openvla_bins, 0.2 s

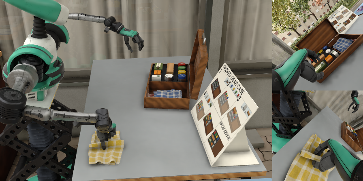R -138 231 1446, 4 88 47, -4 -47 88, 21, tips 15 24 125, 24 59 126, 6 60 125, -10 40 66, -21 39 59. L -2 -242 1952, 34 89 31, -87 17 47, 41, tips 15 -19 124, 24 -75 125, 6 -75 125, -10 -40 66, -21 -39 60. Base. Camera 1702, -3 -89 -46

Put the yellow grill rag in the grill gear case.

128 128 128 128 128 128 28 128 130 128 128 125 128 128 126 128 128 128 128 128 128 128 128 128 128 128 128 128 110 128 128 128 128 128 128 128 128 128 128 128 128 128 128 128 128 128 128
